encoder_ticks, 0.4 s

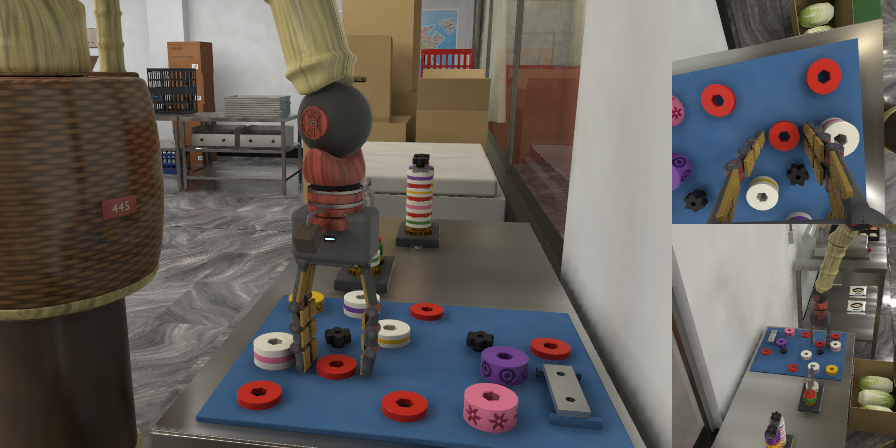R joints 1 42 43 77 1 18 -105, 584 -3 31, 0 1 -100, -97 -23 -1, 63. Torso joints 490. Base. Camera 935 -570 361, -51 82 -25, 85 53 0
2055,2522,2532,2927,2062,2253,849,63,490,0,0,2048

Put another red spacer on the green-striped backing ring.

2054,2523,2531,2927,2059,2254,853,23,490,0,0,2048
